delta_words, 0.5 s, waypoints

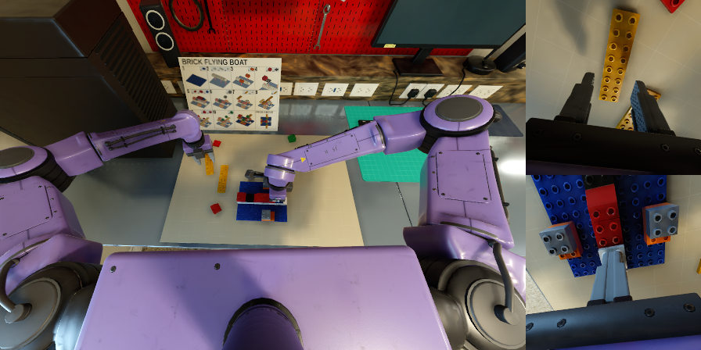R 46 606 225, 0 100 1, 4 -1 100, 0. L -236 623 389, 0 100 0, 97 0 23, 47. Base. Head -1 63. Camera 685, 0 89 45, 100 0 0

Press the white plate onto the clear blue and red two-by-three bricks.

R right 0 tipaway 0 open 1 L down 1 away 1 tipaway 0 B500500500 E500499
